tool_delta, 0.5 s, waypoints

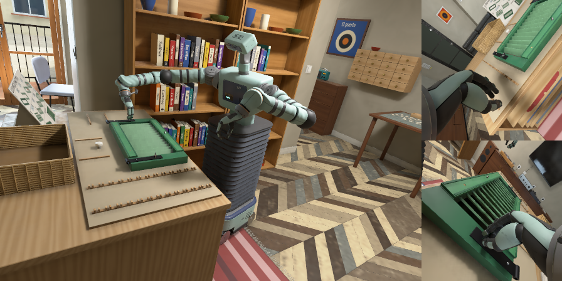R -404 529 1383, -1 100 0, 50 1 -87, 4, tips 13 30 105, 20 48 105, 5 47 105. L 114 409 983, 0 100 0, 94 0 35, 12, tips 12 -27 104, 20 -51 105, 6 -52 105. Base. Camera 600, 5 40 91, 99 -13 0

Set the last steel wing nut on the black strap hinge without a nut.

R500500502499500500496t500503499i499498499m500499499 L501500499500500500501t500500500i500500500m500500500 B500499500
